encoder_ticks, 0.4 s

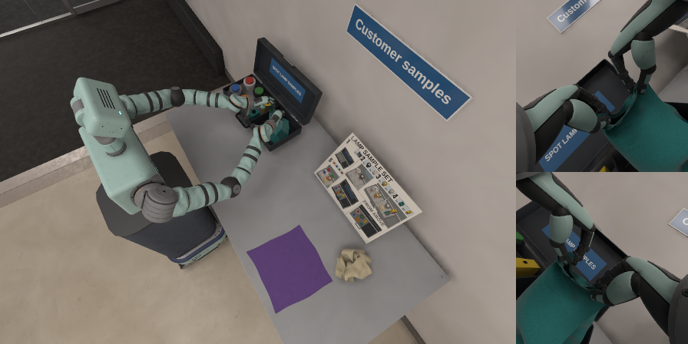R joints 55 13 -26 59 15 -29 37, 723 -38 165, 58 24 -78, 75 22 62, 0, tips 13 29 105, 18 42 105, 5 42 106. L joints 64 24 -56 59 5 -28 78, 724 36 164, 58 -24 -78, -75 22 -62, 0, tips 13 -37 102, 17 -47 105, 4 -46 104. Torso joints 296. Base. Camera 180 -656 1207, 23 37 -90, 82 -57 -2
2669,2191,1747,2722,2221,1717,2465,0,13,29,105,18,42,105,5,42,106,2782,2320,1416,2719,2106,1729,2930,0,13,-37,102,17,-47,105,4,-46,104,296,0,0,2048

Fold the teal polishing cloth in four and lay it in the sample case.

2700,2161,1760,2598,2152,1832,2448,0,15,49,97,16,30,100,4,36,103,2779,2259,1461,2596,1980,1827,2937,0,15,-47,98,17,-38,101,4,-44,103,296,0,0,2048
